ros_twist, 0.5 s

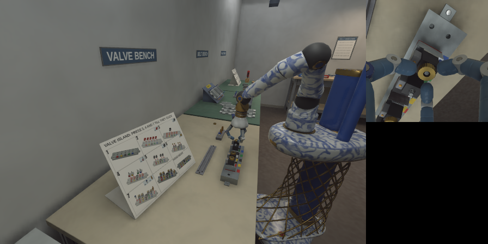R 411 -20 96, 0 -1 -100, -86 51 0, 31, tips 0 -24 132, 20 11 133, -20 12 133. Base. Camera 834 800 565, -12 -92 -38, -99 13 1

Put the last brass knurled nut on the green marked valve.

twist: {linear: {x: -0.007, y: -0.163, z: 0.064}, angular: {x: 0.01, y: 0.01, z: 0.88}}
gripper: {position: 0.030}
thumb: {thumb_x: 0.000, thumb_y: 0.000, thumb_z: 0.000}
index: {index_x: 0.000, index_y: 0.000, index_z: 0.000}
middle: {middle_x: 0.000, middle_y: 0.000, middle_z: 0.000}
cmd_vel: {linear: {x: 0.000, y: 0.000}, angular: {z: 0.000}}
